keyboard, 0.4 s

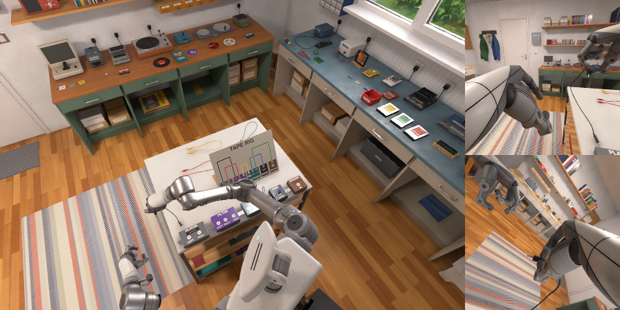R -383 1105 522, -34 93 9, -88 -29 -38, 0, tips 18 40 122, 19 61 123, 7 49 67, -11 46 60. L -429 1155 350, 14 70 70, 76 37 -53, 14, tips 16 -29 122, 18 -72 124, 7 -47 80, -11 -44 71. Base. Camera 1408, -1 79 61, 100 2 0

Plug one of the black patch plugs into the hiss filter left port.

R> w1 L> w1 x1 B -21 -101 10.3
